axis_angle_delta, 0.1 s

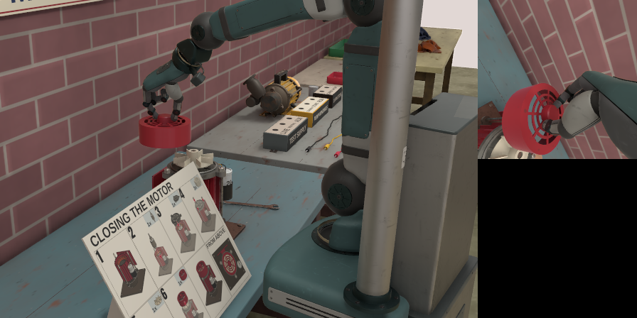R 525 -13 327, 14 -31 -94, 92 39 0, 16, tips 15 26 124, 15 68 126, 7 45 63. Base. Camera -362 1032 720, 52 -79 -34, -83 -56 2

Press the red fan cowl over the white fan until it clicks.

position: -1.6 -4.9 -0.3; rotation: -0.08 0.03 -1.00 6.0; gripper: 0.1; thumb: 0.0 0.9 -0.2; index: 0.1 -0.9 -0.2; middle: 0.0 0.0 0.0
base: 0.0 0.0 0.0
